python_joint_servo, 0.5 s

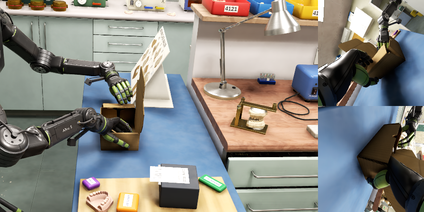R joints 43 42 -66 100 36 -35 -46, 552 -115 23, 77 -11 -63, 3 99 -13, 5, tips 12 35 123, 21 56 124, 3 54 125, -12 53 121, -28 55 109. L joints 32 32 -28 71 121 -61 -103, 549 132 68, 38 -62 -69, 2 75 -66, 51, tips 15 -14 125, 21 -80 125, 4 -79 125, -12 -80 122, -27 -82 109. Torso joints 439. Base. Camera 456 -1359 778, 15 89 -43, 99 -13 8
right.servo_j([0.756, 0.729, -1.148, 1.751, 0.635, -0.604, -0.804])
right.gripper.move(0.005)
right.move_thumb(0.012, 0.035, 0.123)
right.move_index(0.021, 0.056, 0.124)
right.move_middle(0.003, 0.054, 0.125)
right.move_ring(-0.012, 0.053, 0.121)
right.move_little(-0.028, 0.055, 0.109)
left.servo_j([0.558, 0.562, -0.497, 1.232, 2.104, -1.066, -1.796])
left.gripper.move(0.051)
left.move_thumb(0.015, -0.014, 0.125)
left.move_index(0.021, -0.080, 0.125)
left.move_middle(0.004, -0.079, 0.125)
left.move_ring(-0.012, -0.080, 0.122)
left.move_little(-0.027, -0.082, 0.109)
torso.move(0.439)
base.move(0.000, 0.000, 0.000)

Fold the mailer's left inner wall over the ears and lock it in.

right.servo_j([0.744, 0.730, -1.157, 1.731, 0.635, -0.568, -0.818])
right.gripper.move(0.000)
right.move_thumb(0.018, 0.052, 0.117)
right.move_index(0.020, 0.051, 0.122)
right.move_middle(0.004, 0.048, 0.122)
left.servo_j([0.466, 0.532, -0.531, 1.482, 1.917, -0.750, -1.744])
left.gripper.move(0.050)
left.move_thumb(0.015, -0.014, 0.124)
left.move_index(0.021, -0.079, 0.126)
left.move_little(-0.028, -0.082, 0.109)
